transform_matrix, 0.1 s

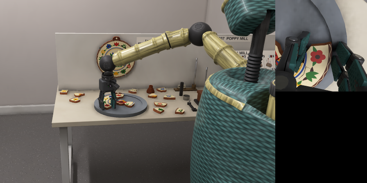R 823 88 36, -1 0 -100, 13 99 0, 53. Base. Camera -505 822 711, 76 -53 -36, -56 -83 4
matrix: -0.991 0.133 -0.005 0.823 0.133 0.991 0.002 0.088 0.005 0.001 -1.000 0.036; gripper: 0.053
base: 0.000 0.000 0.000

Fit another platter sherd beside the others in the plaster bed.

matrix: -0.991 0.133 -0.005 0.823 0.133 0.991 0.001 0.088 0.005 0.000 -1.000 0.036; gripper: 0.065
